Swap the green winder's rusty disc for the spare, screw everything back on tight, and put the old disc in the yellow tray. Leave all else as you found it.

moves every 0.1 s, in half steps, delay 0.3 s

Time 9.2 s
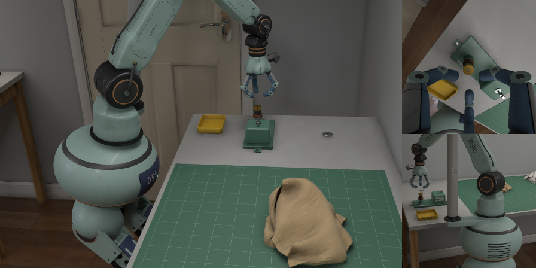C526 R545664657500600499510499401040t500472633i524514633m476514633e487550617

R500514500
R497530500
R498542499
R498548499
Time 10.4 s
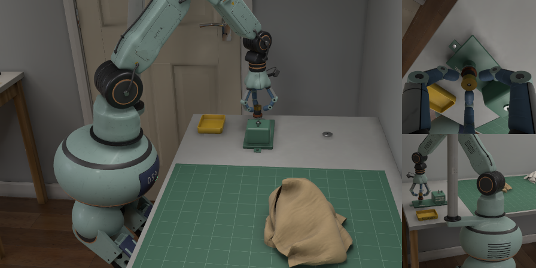C526 R545677656500600500510500401040t500472633i524514633m476514633e493555620

Rt500504500i497498500m503498500
Rt500502500i495498500m505497500
Rt500502501i496498501m503498501
Rt500503500i496498500m504497500
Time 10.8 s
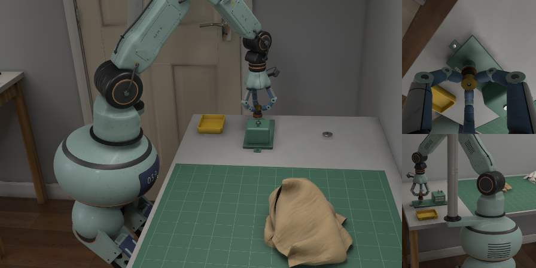C526 R545677656500600500510500401029t500477632i520511632m481511632e493555620

Rt500504500i500500499m500500499
Ri500500499
Rt500501498i496498497m505497497
R500500500t500503497i491495495m509494495
Rt500506495i487492492m513492492
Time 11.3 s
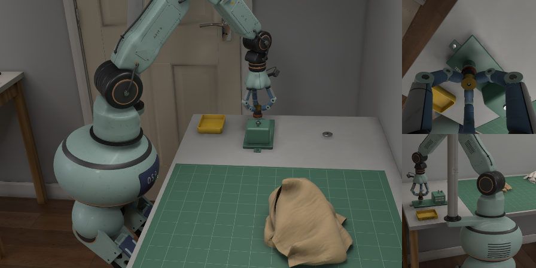C526 R545677656500600500510500401024t500481633i518510633m482511633e493555620

Ri488493493m512493493
R500498503500498500500
R500498503500496500500m511494493
R499498502500490500500
R499500502500482500500
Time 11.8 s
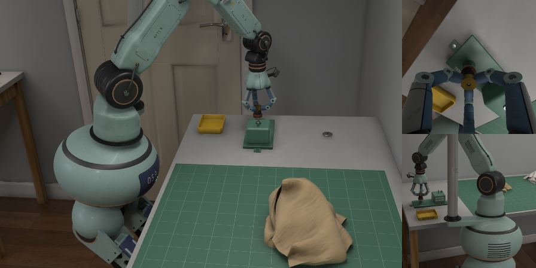C526 R545677656500600500510500401022t500481632i516509632m484509632e493555620

R500500503500456500500
R500498503500420500500
R499498502500398500500
R499498502500392500500
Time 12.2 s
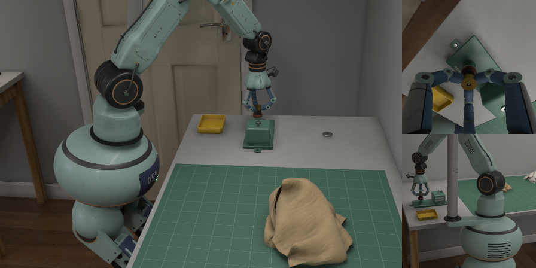C526 R545677656500600500522500402021t500481632i516510632m483509632e493555620

R499498502500388500500
R499498502501386498500
R499498502501390498500
R499498502498390499500i490493493m512495493
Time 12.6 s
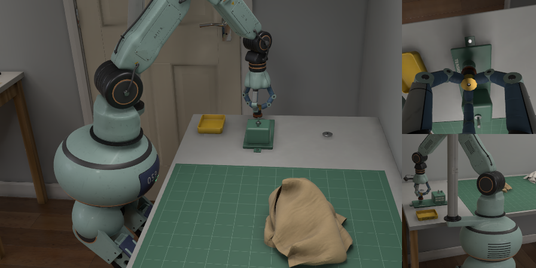C526 R545677656500600500576500435021t500481632i515510632m483509632e493555620

R499498502498390499500
R499498502500388500500
R499498502500390500500
R497498500498388499500
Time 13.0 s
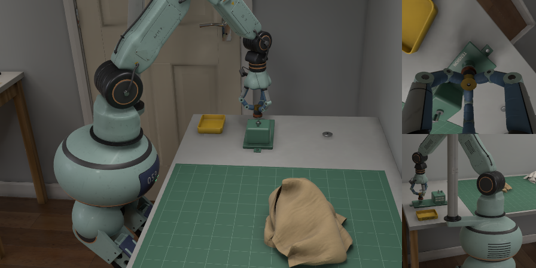C526 R545677656500600500599500513021t500481632i515510632m483509632e493555620

R497498500498388499500
R498498499500390500500
R498498499500392500500
R500498500500390500500
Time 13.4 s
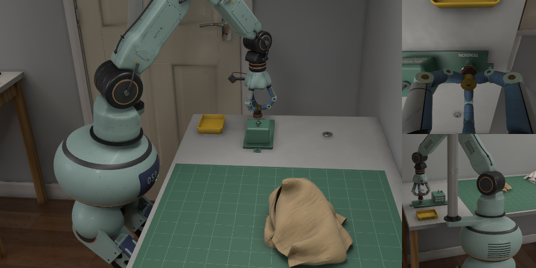C526 R545677656500600500546500589021t500481632i515510632m483509632e493555620

R500498500500392500500
R500498500501390498500
R500498500500392497500
R500498500498392499500
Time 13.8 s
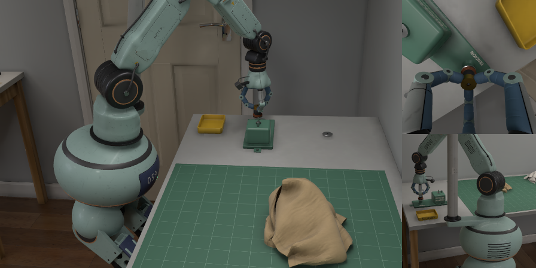C526 R545677657500600500466500594021t500481632i516509632m484509632e493555620

R500498500500390500500
R500498500500390500500
R500498500500396500500
R500498500500406500500
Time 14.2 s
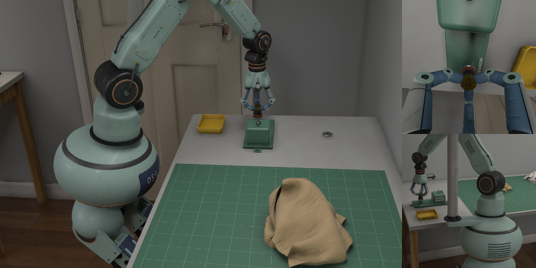C526 R544677656500600500408500538021t500481632i516509632m484509632e493555620

R500498500501428498500
R502498501501466498500
Rt500505497i492494494m510496494
Ri493494495m509497495
